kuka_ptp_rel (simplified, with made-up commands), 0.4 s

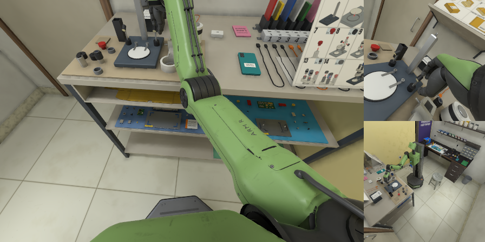R joints 72 -15 60 -78 -5, 764 20 111, 30 10 -95, 91 27 32, 32, tips 14 23 124, 23 72 126, 6 70 125, -10 40 66. Torso joints 461. Base. Camera 120 -8 366, 57 -6 -82, -11 -99 0

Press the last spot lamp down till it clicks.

PTP_REL {A1 2.72, A2 0.07, A3 -1.25, A4 -1.52, A5 0.55}
GRIP(27.6)
SET_index({index_x 0.2, index_y -1.0, index_z -0.4})
